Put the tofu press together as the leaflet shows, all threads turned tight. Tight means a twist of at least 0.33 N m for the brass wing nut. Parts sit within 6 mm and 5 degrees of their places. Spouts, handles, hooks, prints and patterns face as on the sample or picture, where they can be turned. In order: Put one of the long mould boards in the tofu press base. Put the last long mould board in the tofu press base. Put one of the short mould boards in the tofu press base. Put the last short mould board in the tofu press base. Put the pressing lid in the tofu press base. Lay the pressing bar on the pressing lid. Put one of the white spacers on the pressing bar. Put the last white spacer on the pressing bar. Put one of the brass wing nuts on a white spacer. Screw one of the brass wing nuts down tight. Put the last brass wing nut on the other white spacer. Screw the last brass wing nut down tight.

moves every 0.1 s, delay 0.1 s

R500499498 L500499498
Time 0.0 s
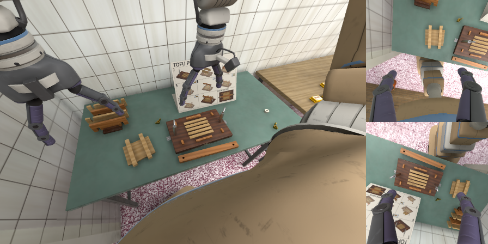C553 R515566330500600500417500444126t500426646i500574647e569485322 L445559293499600500583501556126t500575646i500426647e424483240 E466553

B500500497
B501500490
B502501480
B503501469
B503501459
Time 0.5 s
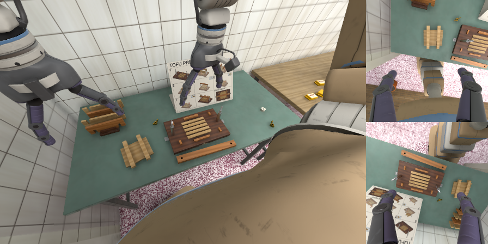C553 R515566330500600500417500444126t500426646i500574647e568485323 L445559293499600500583501556126t500575646i500426647e425483239 E466553

B504501448
B505502440
B506502433
B506502426
B506501421
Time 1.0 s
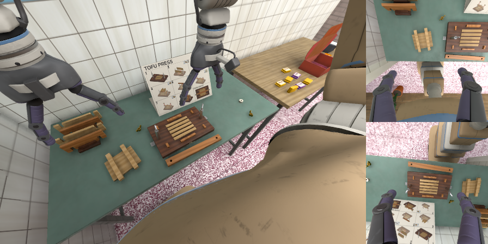C553 R515566330500600500417500444126t500426646i500574647e567485324 L445559293499600500583501556126t500575646i500426647e425483238 E466553

B507501419
R500498498 B507502415
B507502415
B507502413
B507502416
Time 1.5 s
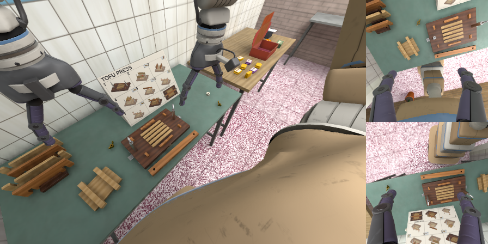C553 R515566330500600500417500444126t500426646i500574647e567485324 L445559293499600500583501556126t500575646i500426647e425483237 E466553

B506502421
B506502426
B506502431
B505501438
B505501445
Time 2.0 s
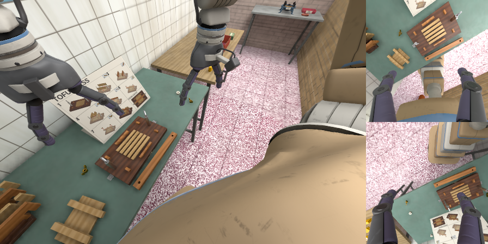C553 R515566330500600500417500444126t500426646i500574647e567485323 L445559293499600500583501556126t500575646i500426647e424483238 E466553

B504501455
B503501465
B502501476
B501501486
hold
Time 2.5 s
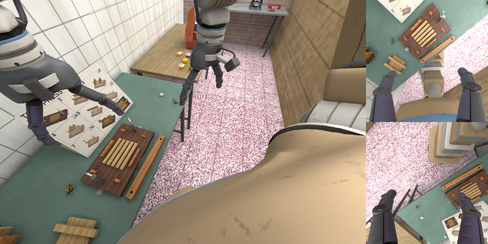C553 R515566330500600500417500444126t500426646i500574647e569485322 L445559293499600500583501556126t500575646i500426647e424483240 E466553

hold
hold
hold
E506500
E528499
E560498
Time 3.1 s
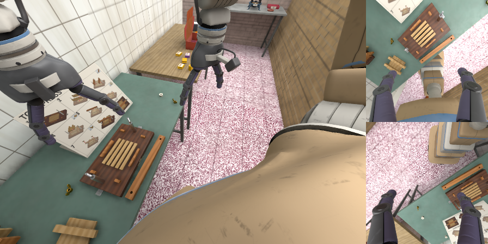C553 R516566330500600500416500445126t500426646i500574647e570485321 L446559294499600500584501555126t500575646i500426647e425483241 E467553

E595498
E621497
E633497
E628497
E605497
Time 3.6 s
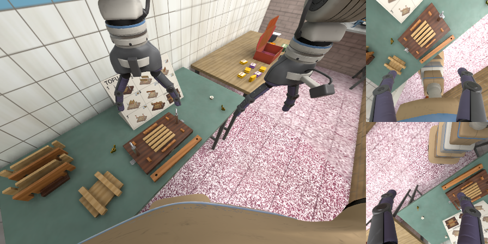C552 R562567309500600500400500494126t500426646i500574647e605485275 L484559312499600500600501506126t500575646i500426647e439484277 E497552

E568498
hold
hold
hold
hold
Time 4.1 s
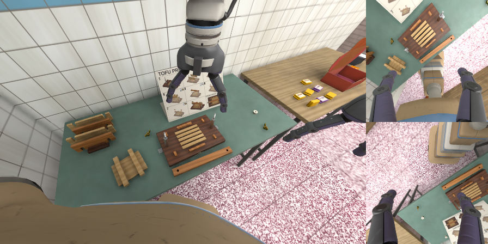C552 R583567287500600500403500524126t500426646i500574647e613485241 L509559314499600500597501476126t500575646i500426647e455484294 E514552

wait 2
R501505499 L493505501500498500500t500497500i500504500
R505513499 L487513503500495500500t500488500i500512500
R512529500 L477527507500489500500t500488500i500512500
R517542501 L468537510500485500500t500489500i500511500
R521550501e522533514 L464543511500483500500t500493500i500511500
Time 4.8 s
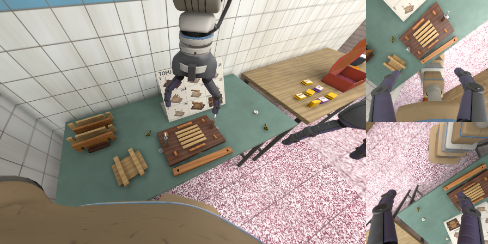C552 R585573287500600500403500524126t500426646i500574647e616489243 L504565315499600500599501483112t500565646i500436647e451486299 E514552

R522551500e521536513 L462544511500483500500t500494500i500511500
R522550500e520538511 L463544510501483500500t500495500i500511500
R521547499e518539509 L462545511501483500500t500494500i500511500
R515533499501500499500 L463543511500483500500t500493500i500511500
R509520499 L462544512500483501500t500492500i500511500
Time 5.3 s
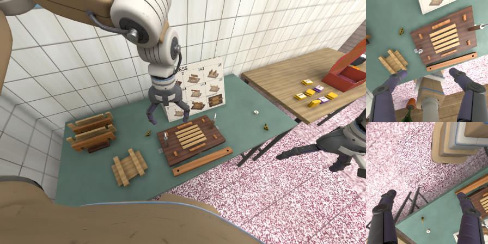C552 R597599287499600499403500524126t500426646i500574647e626507248 L486588321500600501599500513087t500555646i500451647e435499312 E514552

R502507500 L462544511500483501500t500492500i500512500
L461543511501482500500t500492500i500512500
L459534513501481500500t500492500i500512500
L458523514501481500500t500492500i500512500e469516500
L457511514501480500500t500489500i500512500e468508495
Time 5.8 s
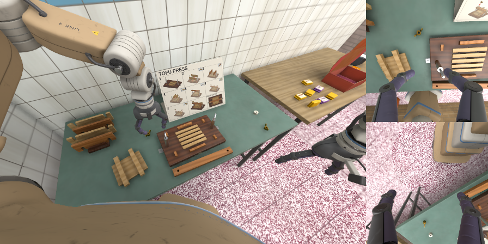C552 R599605287500600500403500524126t500426646i500574647e628511249 L467610328499600500590501544058t500543646i500468647e421514318 E514552

L458502513500480500500t500488500i500506500
L457499513500480500500t500488500i500505500
L457498513500480500500t500487500
L457499514501480501500t500492498i500514496
L458499514501480501500t500495500i500501500
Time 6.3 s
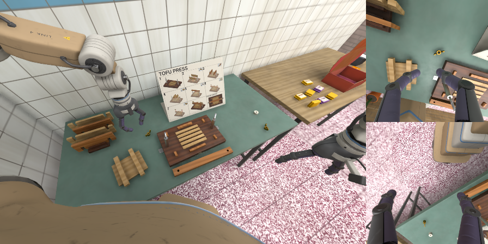C552 R599605288500600500403500524126t500426646i500574647e628511249 L445613335500600500569500573031t500526647i500479647e403517313 E514552

L458499514500480501500t500498500i500499500
R500499499 L458498513500480500500
L458498513501480500500
L458498513501480501500
L458499513500480501500
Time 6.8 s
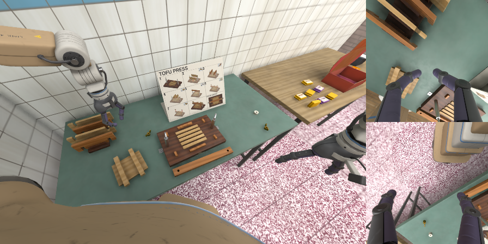C552 R600605288500600500403500524126t500426646i500574647e629511249 L424613343500600500539500592023t500521646i500480646e390521306 E514552

L459499513500480501500
L459499513500480500500
L458498513501480500500
L459498513501480501500
L459499513500480501500
